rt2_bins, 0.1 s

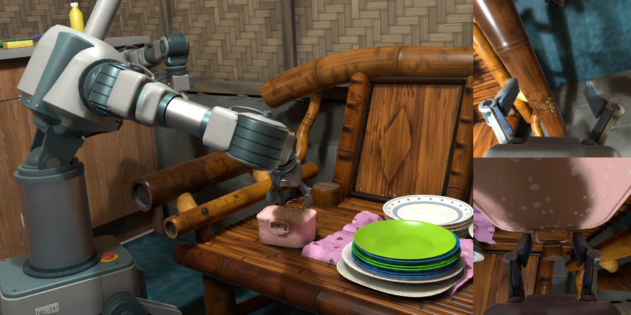R 569 -217 91, 41 30 -86, -57 82 1, 63. L 424 158 281, 0 0 -100, 0 100 0, 96. Base. Camera -199 -1374 577, 45 86 -25, 87 -48 -7

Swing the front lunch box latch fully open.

0 126 127 132 128 128 128 88 128 128 128 128 128 128 0 128 128 128
